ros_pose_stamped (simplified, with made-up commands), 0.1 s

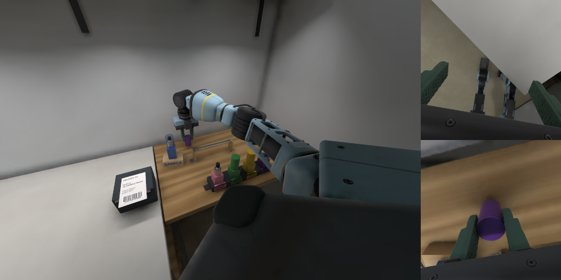R 612 -523 53, 1 0 -100, -56 -83 0, 32. L 442 134 272, 0 0 -100, 0 -100 0, 110. Head -57 34. Camera 184 -74 460, 45 -69 -57, -84 -54 0
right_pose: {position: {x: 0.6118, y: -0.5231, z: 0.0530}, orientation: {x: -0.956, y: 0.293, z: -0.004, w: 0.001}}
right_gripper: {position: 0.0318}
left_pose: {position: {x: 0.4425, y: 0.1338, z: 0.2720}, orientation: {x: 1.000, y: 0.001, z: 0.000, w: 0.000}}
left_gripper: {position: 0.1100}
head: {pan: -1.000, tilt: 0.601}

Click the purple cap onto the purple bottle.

right_pose: {position: {x: 0.5894, y: -0.5328, z: 0.0820}, orientation: {x: -0.956, y: 0.293, z: -0.003, w: 0.002}}
right_gripper: {position: 0.0000}
left_pose: {position: {x: 0.4422, y: 0.1337, z: 0.2722}, orientation: {x: 1.000, y: 0.002, z: 0.000, w: 0.000}}
head: {pan: -0.999, tilt: 0.601}
